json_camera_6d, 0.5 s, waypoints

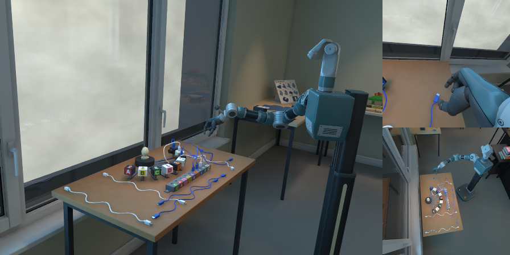R 102 38 2140, -43 90 1, -53 -26 81, 21, tips 15 22 124, 15 72 125, 7 44 74, -10 40 66, -22 39 59. Base. Camera 714, 7 -96 -26
{"arm": {"position": [0.102, 0.038, 2.140], "rotation": [-0.734, -0.340, -0.588, -0.527, -0.261, 0.809], "gripper": 0.021, "thumb": [0.015, 0.022, 0.124], "index": [0.015, 0.072, 0.125], "middle": [0.007, 0.044, 0.074], "ring": [-0.010, 0.040, 0.066], "little": [-0.022, 0.039, 0.059]}, "base": [0.000, 0.000, 0.000]}

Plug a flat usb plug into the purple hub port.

{"arm": {"position": [0.133, 0.061, 2.128], "rotation": [-0.735, -0.644, -0.212, -0.044, -0.268, 0.963], "gripper": 0.021, "thumb": [0.015, 0.022, 0.124], "index": [0.015, 0.072, 0.125], "middle": [0.007, 0.044, 0.074], "ring": [-0.010, 0.040, 0.066], "little": [-0.021, 0.039, 0.059]}, "base": [0.000, 0.000, 0.000]}
